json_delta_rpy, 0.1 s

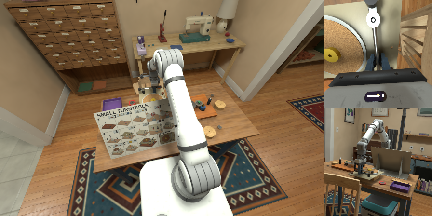R 726 65 866, 2 1 -100, 100 0 2, 18. Base. Head -11 51. Camera 0 136 1546, 61 -11 -78, -18 -98 0

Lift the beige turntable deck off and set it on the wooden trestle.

{"arm": {"position": {"x": 0.0, "y": -0.1, "z": -4.4}, "grip": 0.08}}
